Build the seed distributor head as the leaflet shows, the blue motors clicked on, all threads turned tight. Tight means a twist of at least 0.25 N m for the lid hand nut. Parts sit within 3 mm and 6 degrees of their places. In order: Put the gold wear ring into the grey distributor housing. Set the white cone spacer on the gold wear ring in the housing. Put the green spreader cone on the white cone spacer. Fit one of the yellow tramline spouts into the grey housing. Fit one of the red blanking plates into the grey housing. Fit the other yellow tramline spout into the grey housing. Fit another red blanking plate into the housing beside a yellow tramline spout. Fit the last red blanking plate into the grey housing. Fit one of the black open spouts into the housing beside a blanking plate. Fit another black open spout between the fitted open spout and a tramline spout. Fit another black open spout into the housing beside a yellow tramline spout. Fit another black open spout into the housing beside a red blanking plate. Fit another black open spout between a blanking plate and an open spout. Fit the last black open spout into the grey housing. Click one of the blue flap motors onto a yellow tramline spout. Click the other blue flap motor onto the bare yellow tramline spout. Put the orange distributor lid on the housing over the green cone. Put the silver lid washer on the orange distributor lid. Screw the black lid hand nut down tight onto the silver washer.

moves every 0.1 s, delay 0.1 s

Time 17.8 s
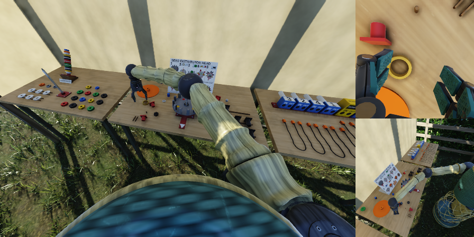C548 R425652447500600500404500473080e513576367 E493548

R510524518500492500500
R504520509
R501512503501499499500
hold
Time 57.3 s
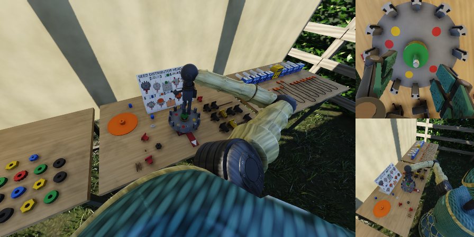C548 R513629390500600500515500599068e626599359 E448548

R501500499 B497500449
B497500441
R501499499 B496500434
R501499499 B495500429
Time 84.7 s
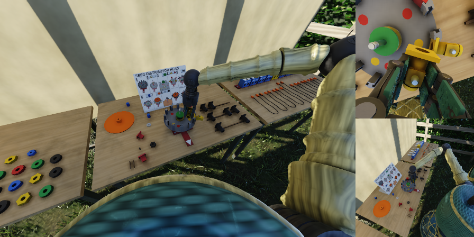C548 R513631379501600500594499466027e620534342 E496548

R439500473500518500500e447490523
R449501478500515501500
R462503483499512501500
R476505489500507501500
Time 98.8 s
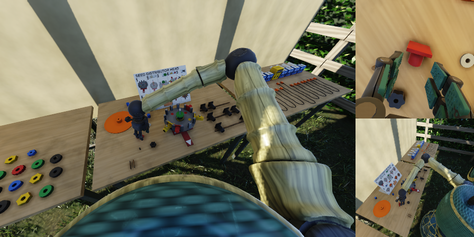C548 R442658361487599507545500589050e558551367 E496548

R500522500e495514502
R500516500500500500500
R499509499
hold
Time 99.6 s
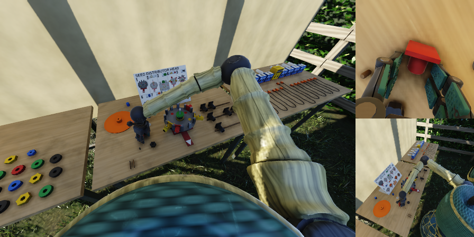C548 R442666361487599507545500589046e557558368 E496548

hold
hold
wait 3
R500496500
R501489501500498500500
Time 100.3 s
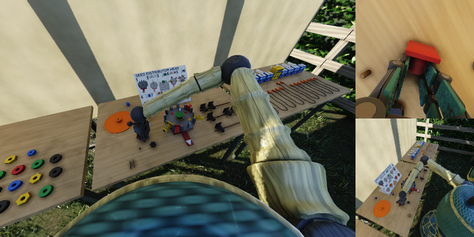C548 R442666361487599506545500589026e557558368 E496548

R503476504500493499500
R506463509499486498500
R510456516499476497500
R513455521499467496500
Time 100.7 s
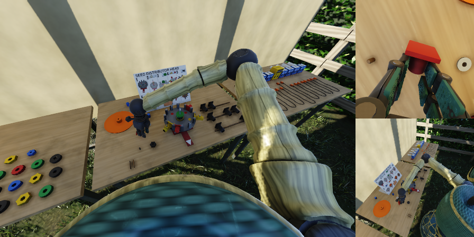C548 R444654364488599504530500595026e560552367 E496548

R514456523499462496500e521494497
R515459525500460496500e520501498
R517463526501459496500e515498498
R517470527502458496500e510496498
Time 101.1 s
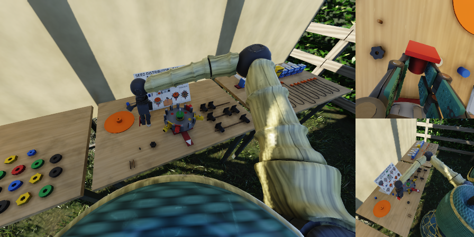C548 R450635374493600499474500596026e569548365 E496548

R517476527503456496500
R517485528503455496500
R518493529504454496500
R518499529505454497500
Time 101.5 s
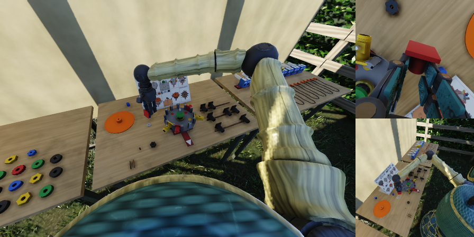C548 R458627386500600500420500559026e574546364 E496548

R518500529505454499500
R518500529505454499500
R517501528505454500500
R515501528505455501500e520514498
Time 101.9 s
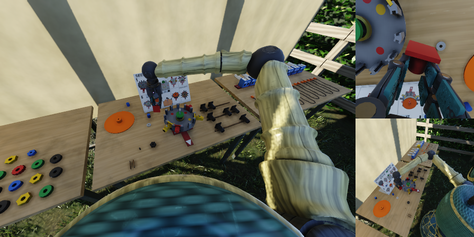C548 R466627399499600508400500494026e580549364 E496548

R515504527504456502500
R516509526504457502500
R514511521504465502500
R509511515502476502500
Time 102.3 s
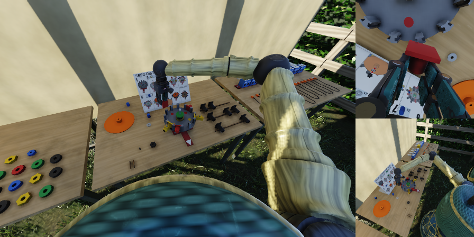C548 R473629411491599510424500435026e589555362 E496548

R504509507501487501500
R502506502501495500500
hold
hold
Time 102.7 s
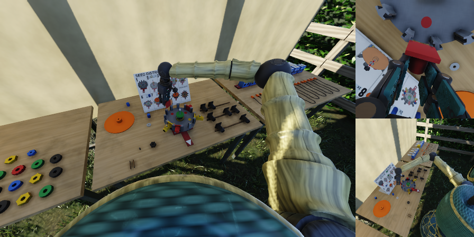C548 R476633414488599510436500423026e592559362 E496548

R499500500
R499500500
hold
R500500499
R501503498500500501500
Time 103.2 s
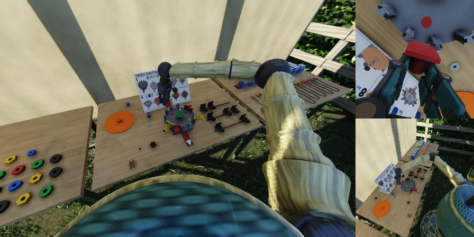C548 R475633414488599510436500423026e592559362 E496548

R501505498
R500505499
R500506500
R500508500
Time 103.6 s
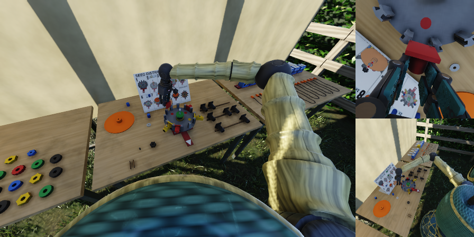C548 R476635413487599510436499423026e593560362 E496548

R500511500
R499515500
R499515500
R499514500
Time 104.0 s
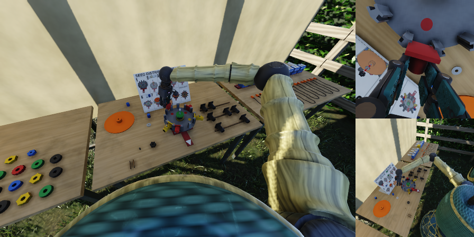C548 R476639413487599510436499423026e593562362 E496548

R499512500
R499510500
R499506500e499508501
R499503500e501505500
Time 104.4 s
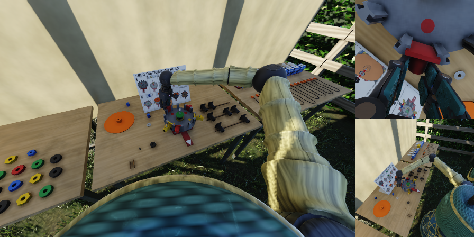C548 R476645413487599510437500423026e592565363 E496548

R499502500e500501500
Re500500500
hold
hold
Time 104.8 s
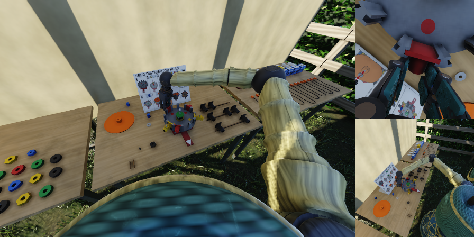C548 R476646413487599510437500423026e592566363 E496548

R499500500500500500514
hold
R500500500
hold
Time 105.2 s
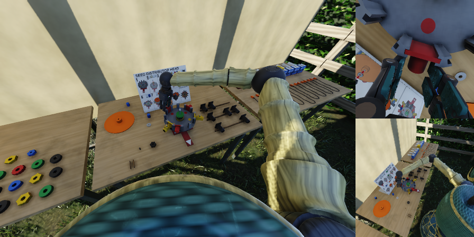C548 R476646413487599510437500423040e592566363 E496548

hold
R500496500
R500490500
R500479499
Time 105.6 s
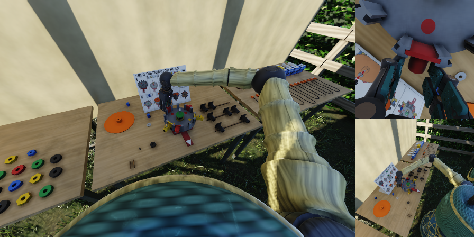C548 R476645413487599510437500423040e592566362 E496548

R501468499500501500500
R506468499500505499500
R514476499499510499500
R529488498499519499500e522492491
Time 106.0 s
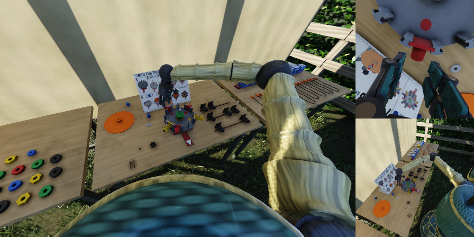C548 R477634413487599511434500425040e594559361 E496548

R544496497499530499510e532495487
R554500494499537499500
R560499494498542499500
R563499494498544499500
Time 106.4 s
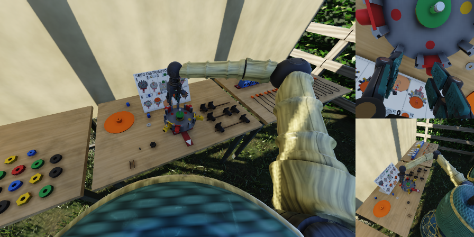C548 R494631411493599514409500458050e606556356 E496548

R564500494498545500500e541497476
R565500493498545500500e542501474
R566500493497545500500e541501472
R565500493497545500500e539501471
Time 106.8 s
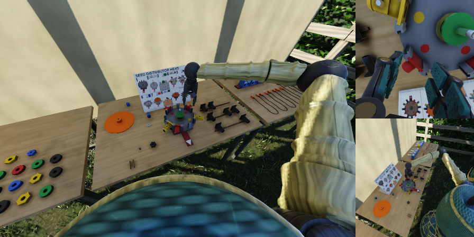C548 R522631408502599512403499524050e625554345 E496548

R564500493497544500500e537502470
R564501494498544501500e536502468
R564503493499545501500e536506466
R564507493499545501500
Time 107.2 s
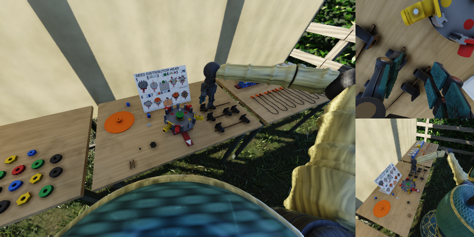C548 R551631405506600506439499579050e642555331 E496548

R564511494499545501500
R563516494499545501500
R563519493500544502500
R563520493500544502500e527516463
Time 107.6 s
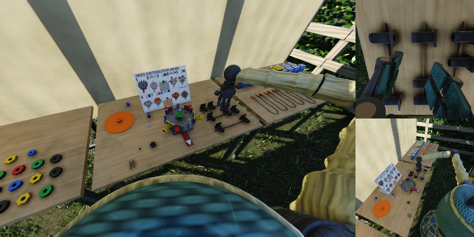C548 R579636402505600500503500600050e656559315 E496548

R563520493500545501500e524516464
R562520494501544501500e521513465
R560520494502542501500e519514466
R553518494501537500500
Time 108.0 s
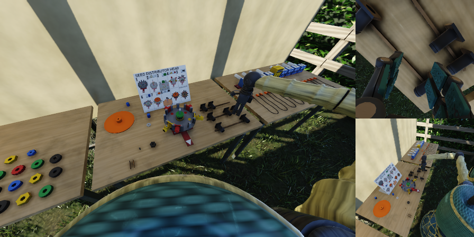C548 R607645398501600498565501576050e667565299 E496548

R542515495501530500500
R526510498501520500500
R513505498501510499500
R504501499500504499500
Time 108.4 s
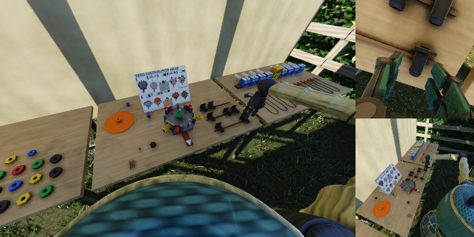C548 R626652396499600499592501539050e672569289 E496548

hold
hold
hold
R499502501
